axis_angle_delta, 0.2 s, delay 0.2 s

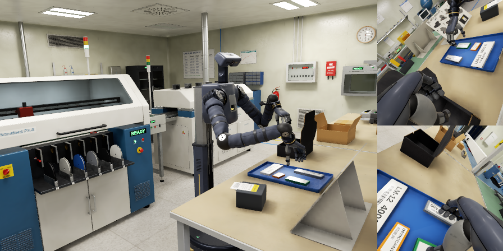R 558 -299 947, 1 3 -100, 40 92 3, 72, tips 15 3 124, 21 90 125, 4 90 125, -12 91 122, -28 92 108. L 428 82 1049, 10 -9 -99, -70 70 -14, 30, tips 15 -24 124, 21 -69 125, 4 -70 125, -12 -69 122, -28 -72 109. Base. Camera 756 -1790 1428, -47 86 -19, 88 48 -3

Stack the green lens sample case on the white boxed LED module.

right position: 2.8 -4.6 -2.3; rotation: -0.36 0.11 0.93 6.3; gripper: 7.2; thumb: 0.0 0.0 0.0; index: 0.0 0.0 0.0; middle: 0.0 0.0 0.0; ring: 0.0 0.0 0.0; little: 0.0 -0.1 0.0
left position: 0.0 0.0 0.0; gripper: 3.0; thumb: 0.0 0.0 0.0; index: 0.0 0.0 0.0; ring: 0.0 0.0 -0.1; little: 0.0 0.0 0.0
